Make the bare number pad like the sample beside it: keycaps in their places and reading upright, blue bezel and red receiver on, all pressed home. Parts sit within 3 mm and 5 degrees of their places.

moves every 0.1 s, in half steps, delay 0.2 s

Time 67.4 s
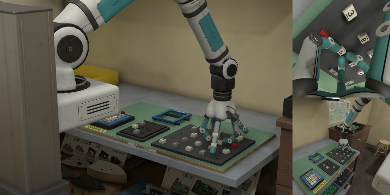C518 R561660623500600500421500562020t500482633i611464630m511515633r490515633l388464630e508517589

Rt500501498m499499498r501498498
Rt500503496i500500499m498497496r502497496l500499500
Rt500505495i497501503m497496495r503495495l504501503
Ri494502505l506502505
Ri494502505l506502505
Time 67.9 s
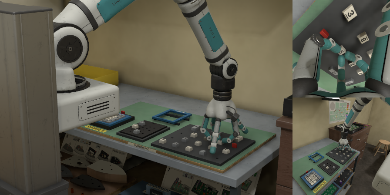C518 R561660623500600500421500562015t500485633i610464632m509513633r491512633l389464631e508517589

Ri495502504l506502505
Ri495501503l506502505
Ri497501502l506502504
Ri498501502l503501502
Ri495502503
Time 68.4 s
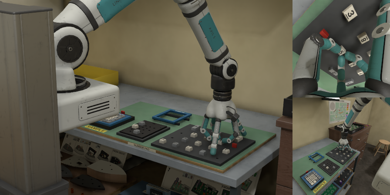C518 R561660623500600500421500562015t500485633i602467639m509513633r491513633l397466638e508517589

R498496499i497501502l503501502
R498494499i499500500
R499492497
R499488497
R501484498
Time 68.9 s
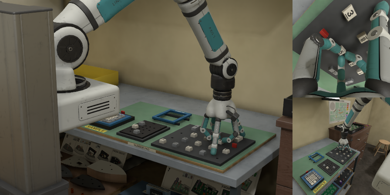C518 R561660623500600500421500562015t500485633i595469643m509513633r491513633l402468641e508517589

R498482499
R490476502501510498500
R482470508500524500500
R468472515500544500500
R452480521500562500500
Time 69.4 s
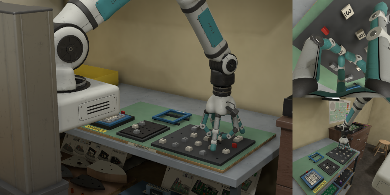C518 R560656623500600500423500564015t500485633i594469644m509513632r491512633l404469642e506514588

R442490525500576500500
R438496528500584500500
R436498528502586501500
R436498528502586501500
R436498528502586501500
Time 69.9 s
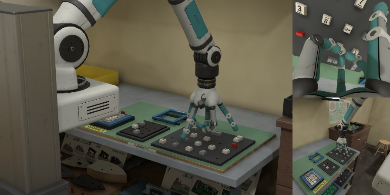C518 R547651629501600500474501596015t500485633i594469644m509513632r491512633l404469642e498508591

R436498528499586502500
R436498528499588502500
R436498528502588501500
R436498528502586501500
R436498528502586501500
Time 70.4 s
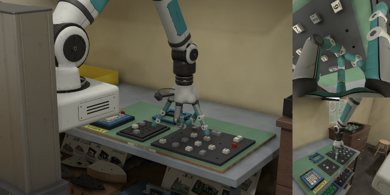C518 R530651637500600499553501585015t500485633i594469644m509513632r491512633l404469642e490504596

R436500528500586500500
R436498528500588500500
R436498528502588501500
R436498528502586501500
R440500525502584501500
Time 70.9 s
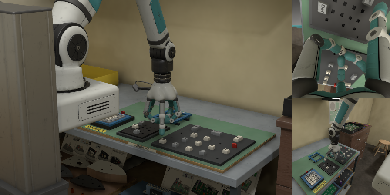C518 R512651646501600499598499518015t500485633i594469644m509513632r491512633l404469642e481503601

R444504524502578501500
R455506520502564501500
R469508513501544503500
R482508506501524503500
R494506500500510500500
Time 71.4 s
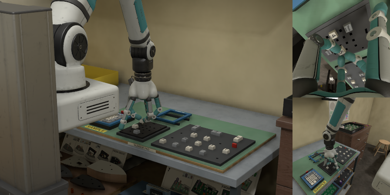C518 R496652653501600500585499447015t500485633i594469644m509513632r491512633l404469642e473503605

R499504497
hold
hold
hold
hold
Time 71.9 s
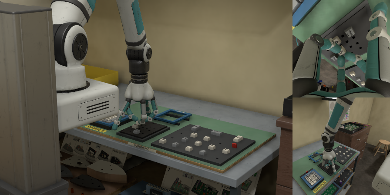C518 R494654654500600500578500438015t500485633i594469644m509513632r491512633l404469642e472504607

hold
hold
R502498496
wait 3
R499502497t500507495i506498496r504495496
R499506497t500508494m496495496r505494495
R499508497
R499508497t500509493r505493494
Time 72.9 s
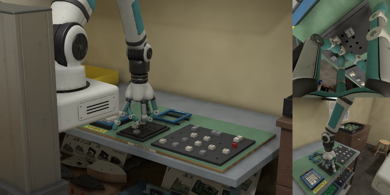C518 R494655654500600500578500438015t500485633i595469643m509513632r491513633l404469642e472504607

R501506498i503499498m496494495
R501504498
R499504497
R499506497
R499508497
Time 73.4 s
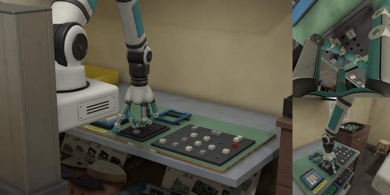C518 R494657654500600500578500438015t500485632i598468641m509513633r491513633l404469642e473506608

R499510497
R499512497
Rt500507495m495493495
R497508497
hold
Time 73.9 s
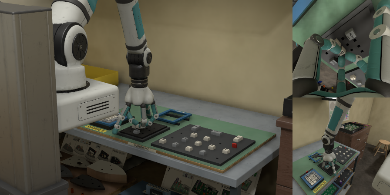C518 R494658654500600500578500438015t500486631i599468640m510514633r491514633l404469642e473506609

hold
R499502497t500503498m497496498r503496497
R500498496t500500501m500499500r500499500
Rt500499500m500501500r500501500
R499498497m501501500r499501500
R499492497t500499500
